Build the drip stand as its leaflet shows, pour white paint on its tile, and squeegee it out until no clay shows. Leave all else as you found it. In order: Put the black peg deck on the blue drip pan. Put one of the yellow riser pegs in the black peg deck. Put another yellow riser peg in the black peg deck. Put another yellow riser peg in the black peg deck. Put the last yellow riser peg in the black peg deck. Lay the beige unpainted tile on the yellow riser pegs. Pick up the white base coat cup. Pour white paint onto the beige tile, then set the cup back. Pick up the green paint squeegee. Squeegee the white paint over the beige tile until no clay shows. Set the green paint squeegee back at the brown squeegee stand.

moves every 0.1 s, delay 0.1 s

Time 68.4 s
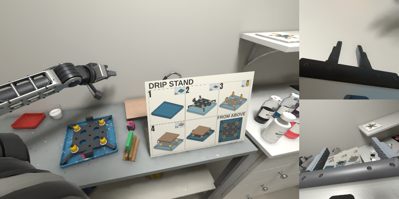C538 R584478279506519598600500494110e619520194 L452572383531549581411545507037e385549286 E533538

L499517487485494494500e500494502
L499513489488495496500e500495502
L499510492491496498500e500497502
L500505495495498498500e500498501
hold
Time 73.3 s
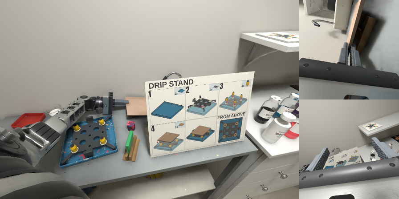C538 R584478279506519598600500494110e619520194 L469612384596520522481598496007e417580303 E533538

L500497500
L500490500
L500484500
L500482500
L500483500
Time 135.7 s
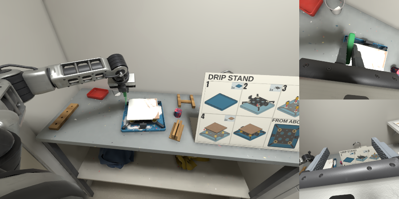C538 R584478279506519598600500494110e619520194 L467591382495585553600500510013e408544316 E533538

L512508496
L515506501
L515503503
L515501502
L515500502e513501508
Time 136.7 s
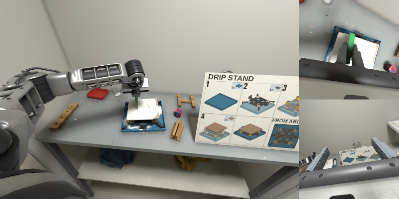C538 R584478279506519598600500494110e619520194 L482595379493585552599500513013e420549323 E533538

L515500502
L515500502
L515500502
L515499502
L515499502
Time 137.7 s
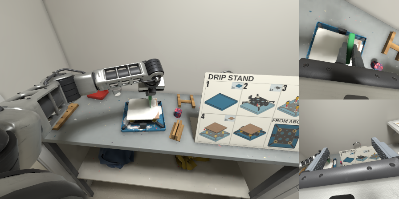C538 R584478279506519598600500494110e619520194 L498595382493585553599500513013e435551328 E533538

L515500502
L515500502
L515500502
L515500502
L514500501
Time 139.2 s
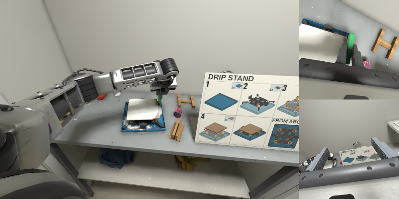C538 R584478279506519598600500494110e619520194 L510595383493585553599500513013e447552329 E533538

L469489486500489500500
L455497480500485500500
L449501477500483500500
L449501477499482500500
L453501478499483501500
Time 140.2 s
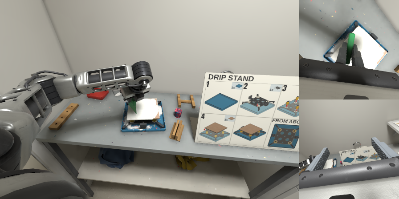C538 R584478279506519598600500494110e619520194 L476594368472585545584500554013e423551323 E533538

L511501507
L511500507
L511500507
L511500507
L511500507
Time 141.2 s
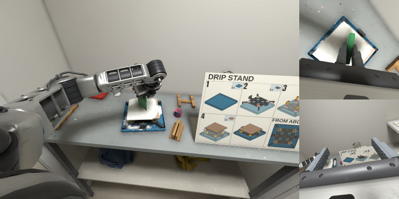C538 R584478279506519598600500494110e619520194 L488595375471585545584500554013e436554327 E533538

L511499507
L511499507
L511500507
L511500507
L511500507
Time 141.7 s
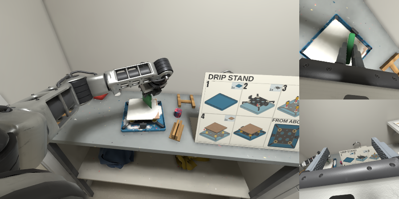C538 R584478279506519598600500494110e619520194 L494595379472585545584500554013e443554329 E533538

L511500506
L511500506
L511500507
L511500507
L511500507
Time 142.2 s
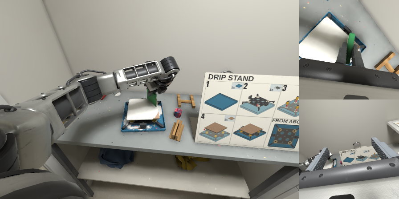C538 R584478279506519598600500494110e619520194 L500595383471585545584500554013e450553329 E533538

L511500507
L511500507
L511499507
L511499507
L511500507
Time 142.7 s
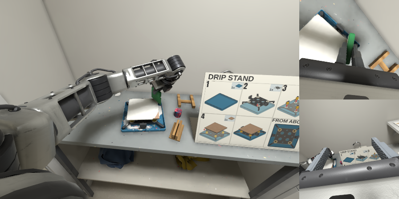C538 R584478279506519598600500494110e619520194 L507595387471585545584500554013e459552329 E533538

L511500506
hold
L501500501
hold
hold
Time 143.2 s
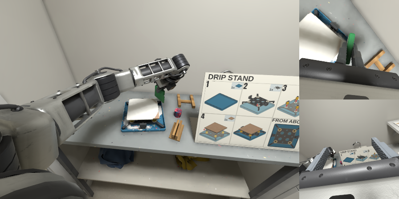C538 R584478279506519598600500494110e619520194 L510595389472585545584500554013e463551329 E533538

hold
hold
hold
hold
L498492500500503500500
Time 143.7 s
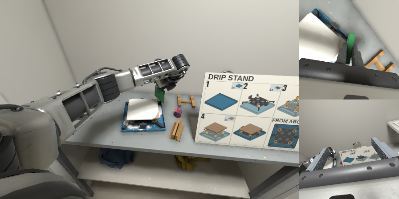C538 R584478279506519598600500494110e619520194 L510595389472585545584500554013e463551329 E533538

L495485499500507500500
L489488498500512500500
L484497497499516500500
L482501497499518500500
L483500496500519500500
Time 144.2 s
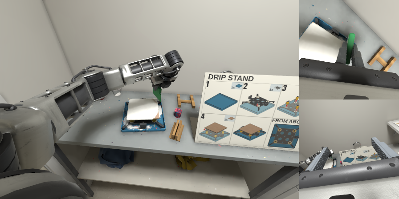C538 R584478279506519598600500494110e619520194 L506591389479585549592500539013e452550330 E533538

L483500496500519500500
L483500496500519500500
L482501496500519500500
L482501495500519500500
L483501495499519500500
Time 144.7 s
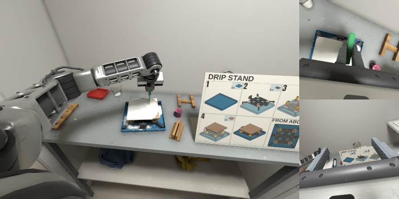C538 R584478279506519598600500494110e619520194 L495591386500585553600500500013e428549326 E533538

L484500496499518500500e469490489
L484500496500517499500
L485501496500515499500
L485507499500510500500
L486510503500504500500
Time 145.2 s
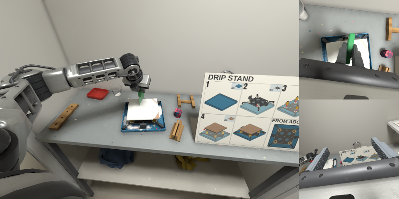C538 R584478279506519598600500494110e619520194 L487592384516585551596500471013e415546321 E533538

L487509504
L488504504
L487501504
L487500505
L487500505
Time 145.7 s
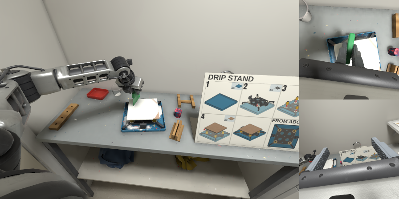C538 R584478279506519598600500494110e619520194 L479595386518585550594500467013e410545318 E533538

L487500504
L487500504
L487500505
L488500504
L488500504
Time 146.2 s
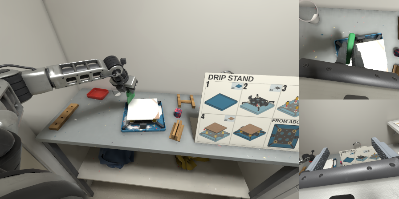C538 R584478279506519598600500494110e619520194 L472595388518585550594500467013e406543315 E533538

L487500504
L489500504
L493500503
hold
hold
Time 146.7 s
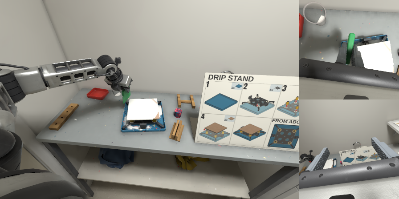C538 R584478279506519598600500494110e619520194 L467595390518585550594500467013e405542314 E533538

hold
L506492494500503500500
L514485486500505500500
L526489475500509500500
L535498466500512500500
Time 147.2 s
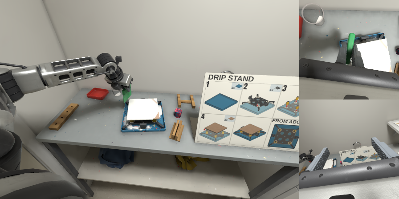C538 R584478279506519598600500494110e619520194 L470592387519585550593500464013e404541314 E533538

L536502465500512500500
L532504469499511500500
L524507478499507500500
L517510487
L514507492
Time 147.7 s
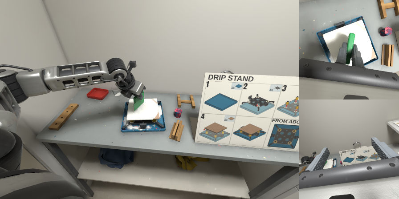C538 R584478279506519598600500494110e619520194 L488593371528585545584500446013e407544316 E533538

L513503492
L513501491e507501505
L513501492
L513500492
L513500491
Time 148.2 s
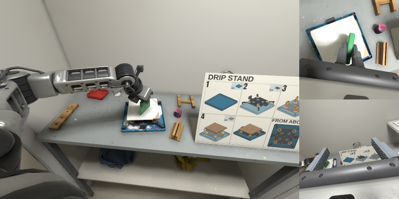C538 R584478279506519598600500494110e619520194 L495595366528585544584500446013e411546319 E533538

L513500492
L513500492
L514500491
L514500492
L513500492
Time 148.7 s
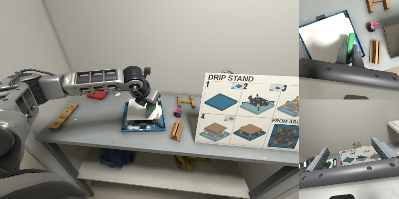C538 R584478279506519598600500494110e619520194 L502595361528585544584500446013e417549321 E533538

L513500492
L513500491
L514500491
L513499492
L512499493
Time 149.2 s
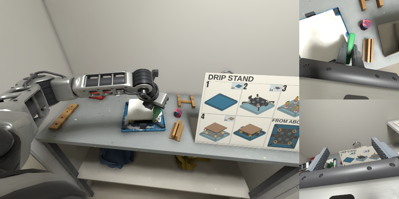C538 R584478279506519598600500494110e619520194 L509595357528585544585500447013e422551323 E533538

L507500495
hold
hold
hold
hold
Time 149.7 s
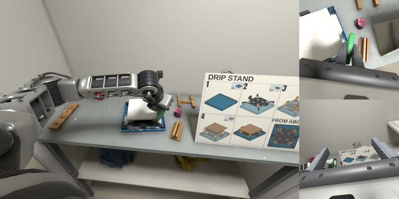C538 R584478279506519598600500494110e619520194 L512595355528585544584500446013e425552324 E533538

hold
L495492503500497500500
L488486507500494500500
L478489513500489500500
L469496518500484500500
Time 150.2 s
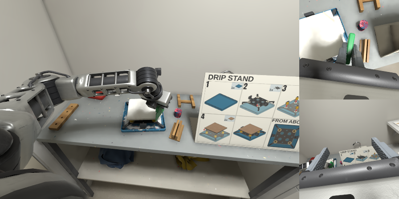C538 R584478279506519598600500494110e619520194 L508591357526585546588500452013e422550323 E533538

L464500521500481501500e485492495
L463501521500481501500
L464500520500481500500
L464500520501481500500
L464501520501481500500
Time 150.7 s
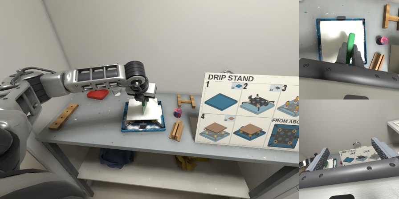C538 R584478279506519598600500494110e619520194 L491591367510585552598500482013e416547321 E533538

L464501520500481500500
L465500519500482501500
L468501517500484501500
L481505513500488500500
L496510509500493500500
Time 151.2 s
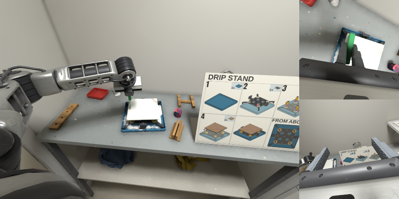C538 R584478279506519598600500494110e619520194 L471592379490585552598500518013e411546319 E533538

L507509505
L512504503
L513501503
L513501503
L513501503
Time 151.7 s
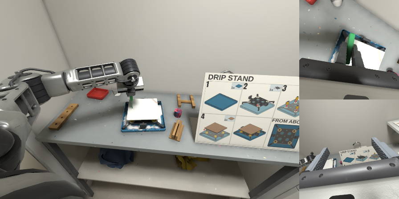C538 R584478279506519598600500494110e619520194 L475595381488585551598500522013e417549321 E533538

L513500502
L513499503
L513500503
L513500503
L513500502
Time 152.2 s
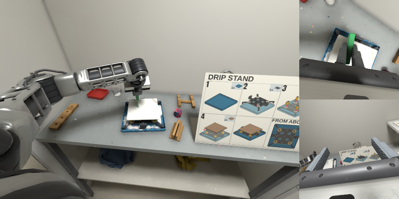C538 R584478279506519598600500494110e619520194 L482595383488585551598500522013e423550324 E533538

L513500503
L513500503e512499505
L513500503
L513499502
L513500503
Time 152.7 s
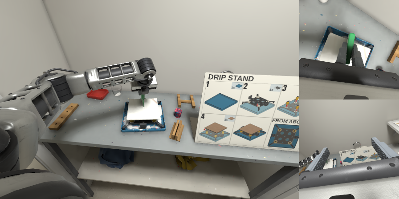C538 R584478279506519598600500494110e619520194 L489595384488585552598500522013e431551327 E533538

L513500503
L513500503
L513500503
L513500503
L512499503
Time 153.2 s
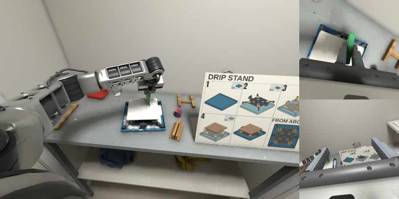C538 R584478279506519598600500494110e619520194 L496595386488585551598500522013e437552328 E533538

L513499502
L513500502
L513500503
L513500503
L513500503
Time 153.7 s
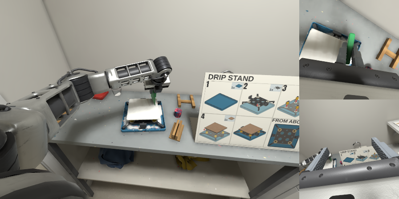C538 R584478279506519598600500494110e619520194 L504595387488585552598500522013e445552329 E533538

L513500503
L513500503
L512500503
L513500502
L513500503
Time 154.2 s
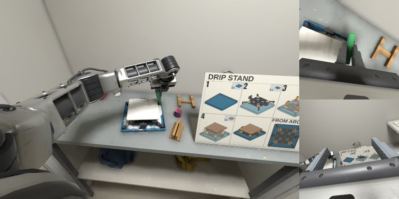C538 R584478279506519598600500494110e619520194 L511595389488585551598501522013e453552330 E533538

L513500503
L512500502
L507499501
hold
L500500500
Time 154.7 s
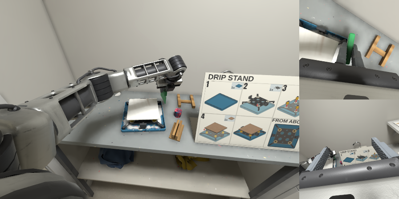C538 R584478279506519598600500494110e619520194 L516595390488585552598500522013e458551330 E533538

hold
hold
hold
hold
hold
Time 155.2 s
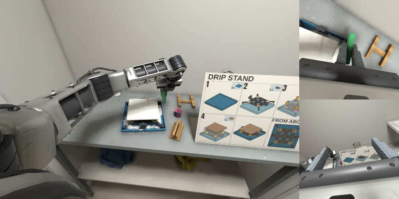C538 R584478279506519598600500494110e619520194 L516595390488585552598500522013e458552330 E533538

hold
hold
hold
hold
hold
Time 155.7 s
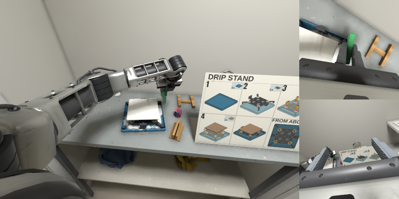C538 R584478279506519598600500494110e619520194 L516595390488585552598500522013e458552330 E533538

hold
hold
hold
hold
hold
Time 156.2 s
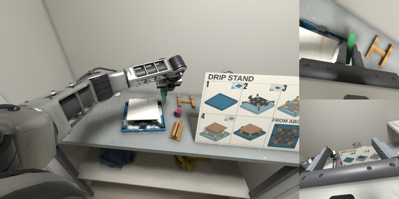C538 R584478279506519598600500494110e619520194 L516595390488585552598500522013e458552330 E533538

hold
hold
hold
hold
hold
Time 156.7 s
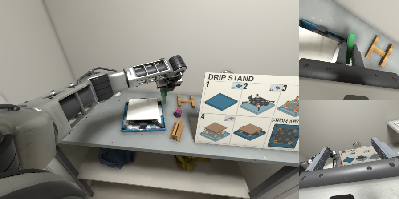C538 R584478279506519598600500494110e619520194 L516595390488585552598500522013e458552330 E533538

hold
hold
hold
hold
hold
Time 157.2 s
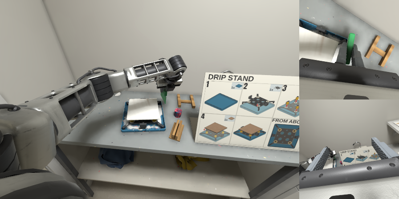C538 R584478279506519598600500494110e619520194 L516595390488585552598500522013e458552330 E533538

hold
hold
hold
hold
hold
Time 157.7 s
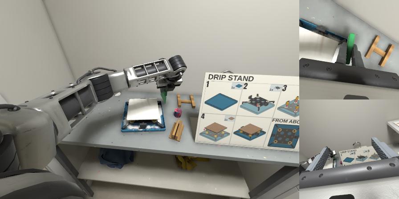C538 R584478279506519598600500494110e619520194 L516595390488585552598500522013e458552330 E533538

hold
hold
hold
hold
L501492496500502500500
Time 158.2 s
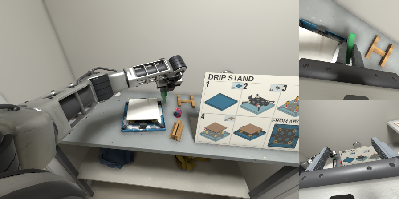C538 R584478279506519598600500494110e619520194 L516595390488585552598500522013e458552330 E533538

L503485490500504500500
L507488478500509500500
L511496467500514500500
L513501462500516500500
L513501460499517500500
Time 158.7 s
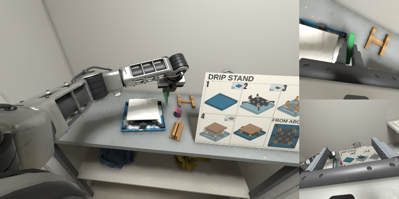C538 R584478279506519598600500494110e619520194 L520591379497584553600500505013e452552330 E533538

L513501460499517500500
L513501460500517500500
L513502460500517500500
L513502461499516500500
L512509466499514500500
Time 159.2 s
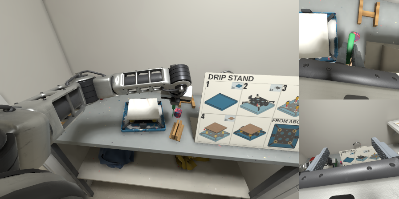C538 R584478279506519598600500494110e619520194 L526591359513585552597500476013e448554329 E533538

L510516473500512500500
L506520483500507500500
L502520492500503500500
L501512498
L500504500
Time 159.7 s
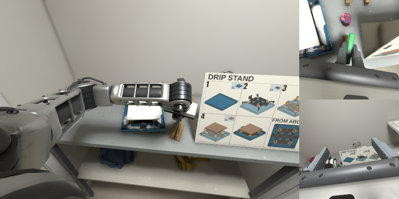C538 R584478279506519598600500494110e619520194 L531600346521585549591500459013e447558327 E533538

hold
hold
L500500500
L500502500
L500505500
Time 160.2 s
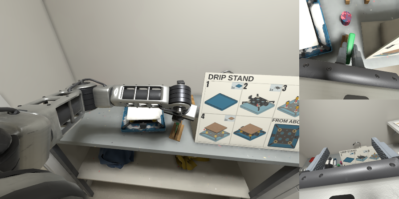C538 R584478279506519598600500494110e619520194 L531600346522585549591500459013e447559327 E533538

L500506500
L500505500
L500505500
L500506500
L500506500
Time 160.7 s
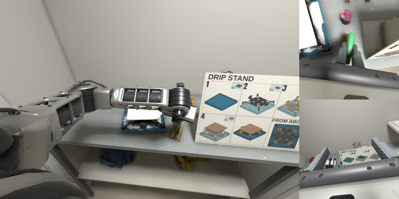C538 R584478279506519598600500494110e619520194 L531603347522585549591500459013e447560327 E533538

L500506500
L500505500
L500505500
L500506500
L500506500
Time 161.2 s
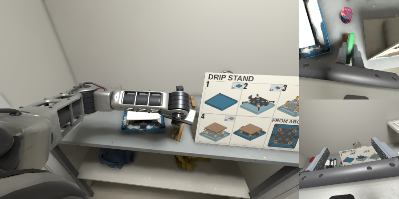C538 R584478279506519598600500494110e619520194 L531606347522585549591500459013e447561326 E533538

L500506500
L500505500
hold
hold
L500500499500500500532
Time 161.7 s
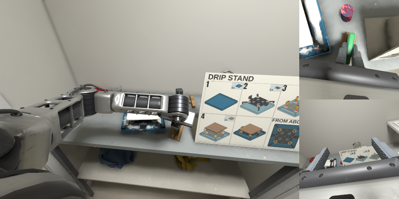C538 R584478279506519598600500494110e619520194 L531609347522585549591500459013e447562326 E533538

hold
L500500500
hold
hold
L500492499e500493503
